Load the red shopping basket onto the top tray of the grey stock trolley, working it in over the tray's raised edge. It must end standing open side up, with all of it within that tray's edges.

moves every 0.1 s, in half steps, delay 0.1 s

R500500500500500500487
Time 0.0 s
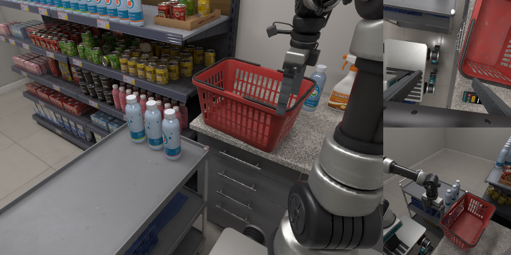C537 R572599413500600500556500583128e560506328

R489500511503500499500
R472502528505502498474
R449500549508504495500
R429500570512506492461
R415496584513506488500
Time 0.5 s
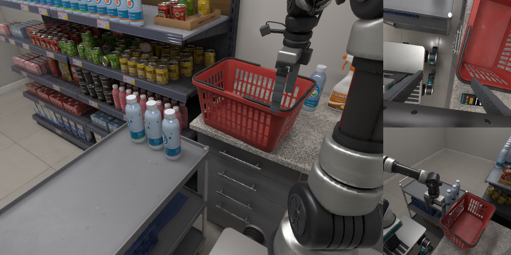C537 R566599419502600504557495582101e559507331

R407496589515508489475
R403494594517508489500
R403496594517508489500
R405500595518506487500
R407508593518506487500
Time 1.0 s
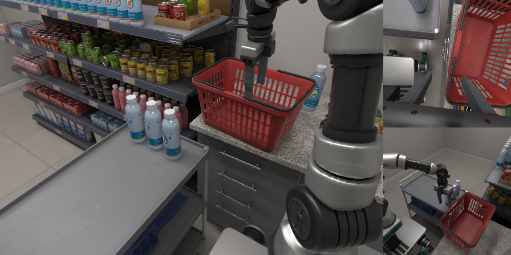C537 R547598437511598513561482578076e554510343

R420516583517506489500
R438522569514504492500
R461522547508504495500
R479516526505502498500
R491508512
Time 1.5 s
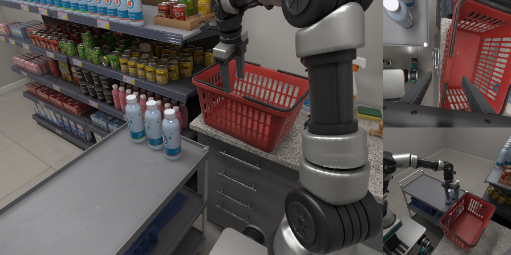C537 R536602450518596520562473574076e548514353

hold
hold
R501504503
R506526507
R510556512
R516586519
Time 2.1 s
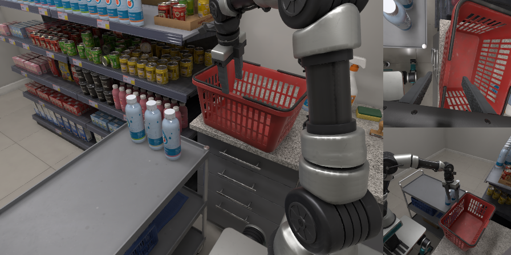C537 R536607452518596521562473574076e547515355

R519604522
R521610525
R521612525
R518602522
R516588519
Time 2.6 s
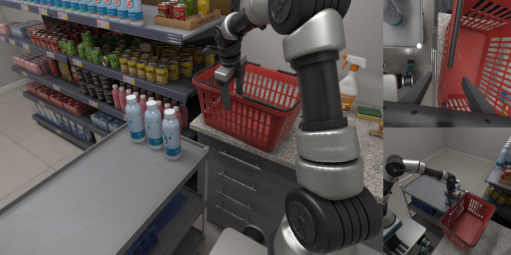C537 R540626456518596521562473574076e546521364

R513570516
R510556512
R508538507
hold
hold
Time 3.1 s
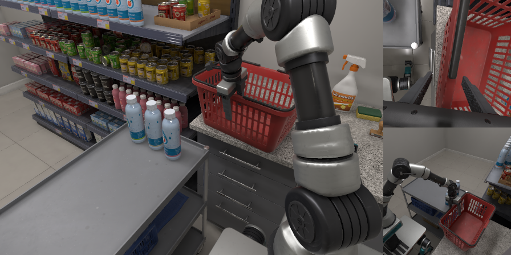C537 R542637458518596521562473574076e545524369

R500502500500500500460
R500500500500500500460
R500500500500500500460
R500498500500500500460
R500498500500500500464
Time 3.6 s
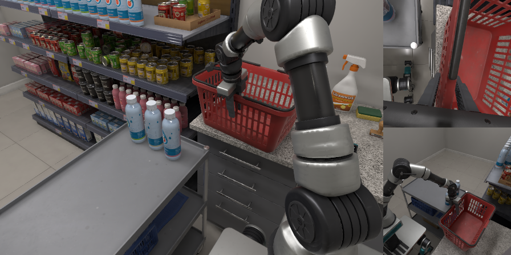C537 R542637458518596521562473574019e545524369

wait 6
R500496500
hold
hold
R500480500
R498460499
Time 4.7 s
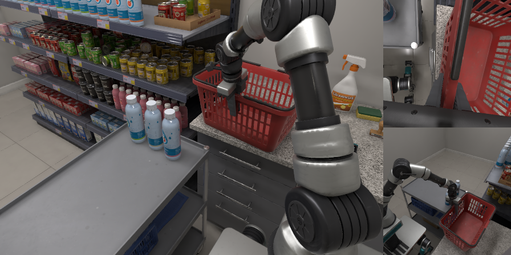C537 R542637458517596520562473574019e546524369

R495430496503498499500
R492408493505494498500
R491402490
R488406487506492496500
R491434490
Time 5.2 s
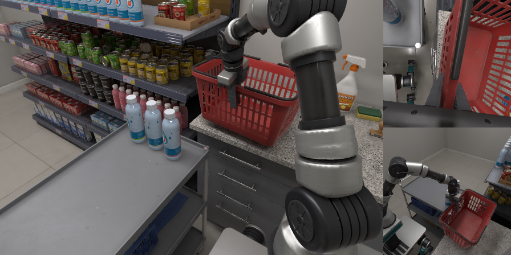C537 R540624457515597520560475576019e547520363

hold
hold
hold
R502494501
R502494501507500494500
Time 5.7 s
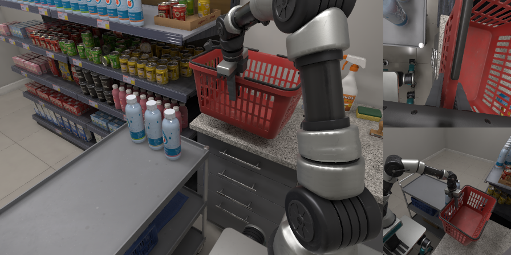C537 R539618456515597520559475577019e548519361

R502494501508500495500
hold
R500494500508500495500
hold
hold
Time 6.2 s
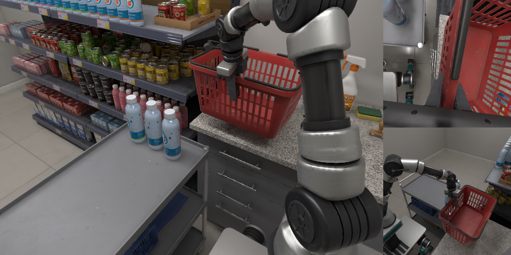C537 R539618456516596522559473576019e547518360

hold
R499466497504498495500
R492436493506496496500
R480400480506492496500
R464382465506486496500
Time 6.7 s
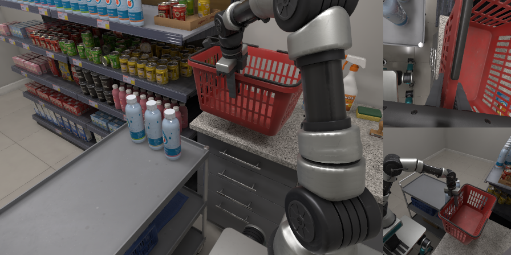C537 R537609454516596522556473578019e548516357

R449376447506478496500
R437380436506474496500
R425388425505470498500
R419396419505466498500
R414406415505464498500
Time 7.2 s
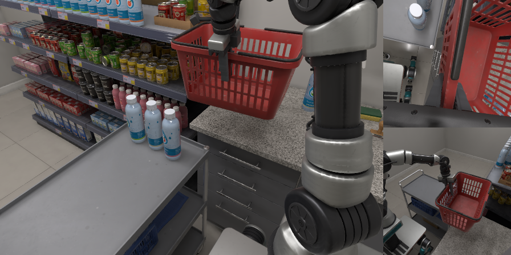C537 R526589442513596524542473586019e549510343

R410414409505460498500
R405424405505458498500
R402432403505456498500
R398442402505456498500
R395450399505454498500
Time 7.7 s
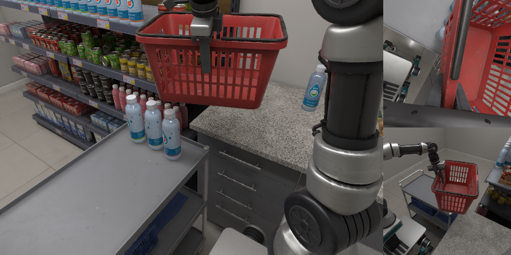C537 R507574423506596527515472595019e551507330

R394460401504452500500
R393468402504452500500
R395478405504452500500
R394490407504452500500
R392502411504452501500
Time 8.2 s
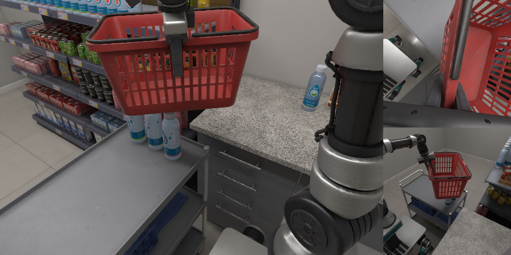C537 R483570402497596527479473594019e551506324

R391514414504452501500
R393530421506452502500
R393544426506452502500
R396562431506452502500
R400578437504456501500
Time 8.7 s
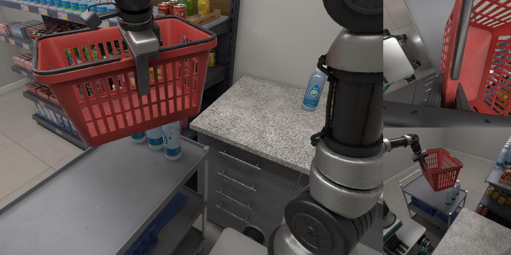C537 R464577388489596524451474583019e547507325

R408596444503458503500
R413608453503462503500e469512537
R423620461503464503500e466514541
R431626468503470503500e459518547
R439632475502472505500e455520545
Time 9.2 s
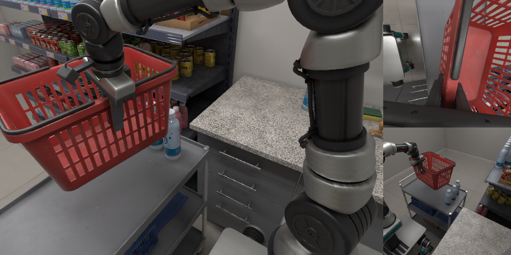C537 R446602378484597520429475566019e538510334

R448636480502476505500e452524544
R454640485502480505500e447530544
R462640488503484503500e443534543
R471636491503488503500e445536539
R477626493503490503500e447534534
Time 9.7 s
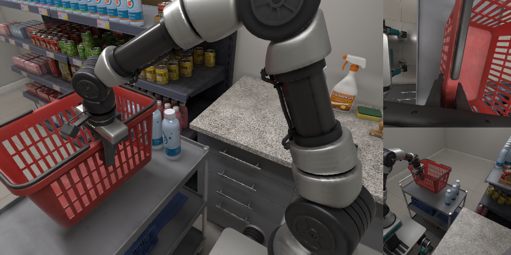C537 R438627376481597517421475556019e526517344

R484608496502492505500e454530526
R490588498e463526518
R494566500e473518509
R497548501e482512504
R497538501e485508501
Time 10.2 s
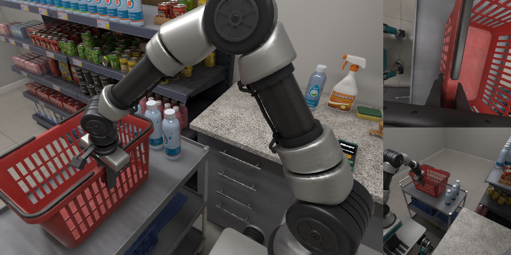C537 R436646375481597516419475554019e518523349

R499530502e488506498
R500520500e493502495
Re496500494
Re496498494
Re498498493
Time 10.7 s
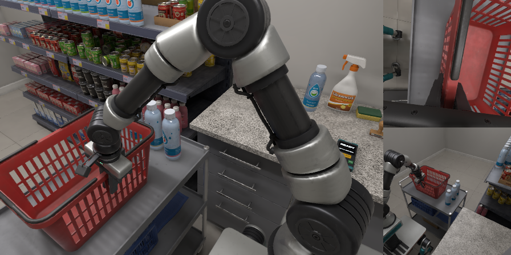C537 R435650375478596516420473554019e516524350

Re498498493
Re498498493
Re498496493
Re498496493
R500500500500500500540
R500500500500500500540
R500500500500500500540
R500500500500500500526
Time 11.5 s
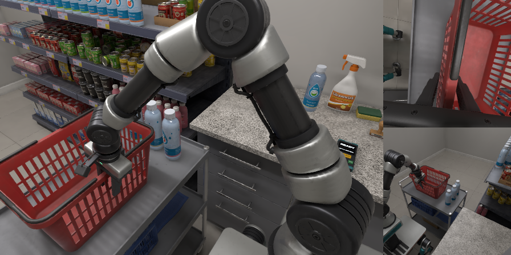C537 R435650375479596516420473554059e516524350

hold
hold
R503496499
R506478496499498502500
R512452492
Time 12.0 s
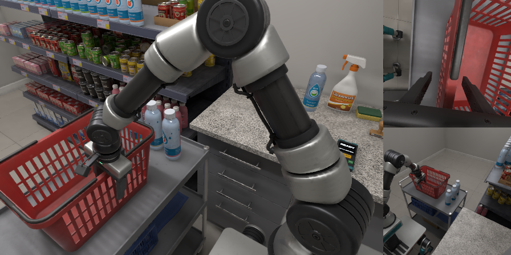C537 R436649375479596516420473554076e517524350

R519420488
R525398486499500502500
R529382481
R531374480
R537374475
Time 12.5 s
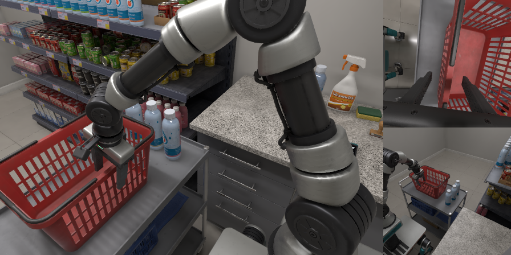C537 R440630372477596516420472553076e529515343

R547380473
R564396466
R577416460
R579442459
R568464466
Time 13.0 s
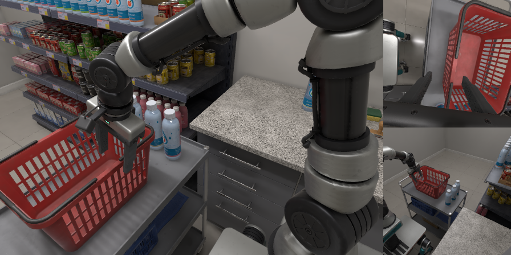C537 R452610365477596516420472553076e545507327

R547482477
R524492488
hold
hold
hold
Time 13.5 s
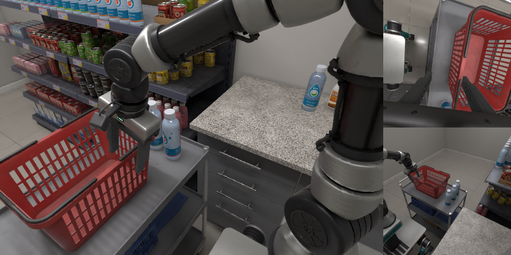C537 R458607362477596516420472553076e550506320

hold
hold
hold
hold
hold
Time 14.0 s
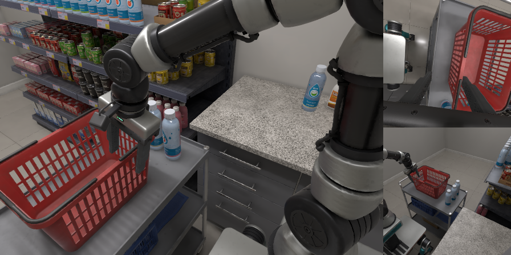C537 R458607362477596515420472553076e550506321

hold
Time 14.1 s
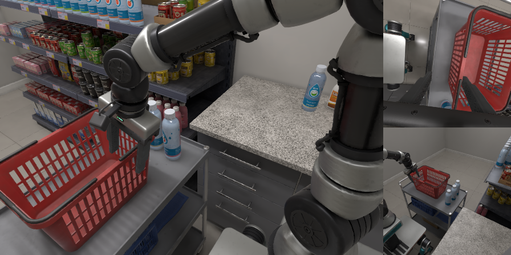C537 R458607362477596515420472553076e550506321

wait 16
R500502500
hold
hold
R500500500
done
